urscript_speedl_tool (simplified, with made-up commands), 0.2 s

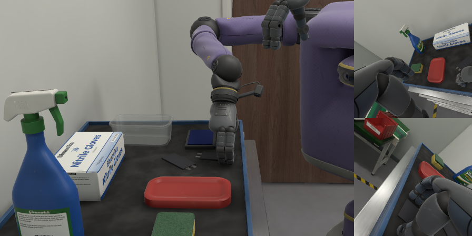R 100 416 911, 0 100 1, -27 1 -96, 52, tips 17 6 106, 26 74 106, 7 74 106. L 211 143 832, 0 100 0, 78 0 63, 83, tips 17 11 104, 26 -92 107, 7 -92 107. Camera 1391, -2 34 94, 100 5 0

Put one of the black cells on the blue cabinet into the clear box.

right: speedl(in_tool([0.000, -0.004, -0.004, 0.00, 0.00, 0.00]), a=5)
right: rq_move(93)
right: set_thumb([0.000, 0.000, 0.000])
right: set_index([0.000, 0.000, 0.000])
right: set_middle([0.000, 0.000, 0.000])
left: speedl(in_tool([0.000, 0.000, 0.000, 0.00, 0.00, 0.00]), a=5)
left: rq_move(0)
left: set_thumb([0.000, 0.000, 0.000])
left: set_index([0.000, 0.000, 0.000])
left: set_middle([0.000, 0.000, 0.000])
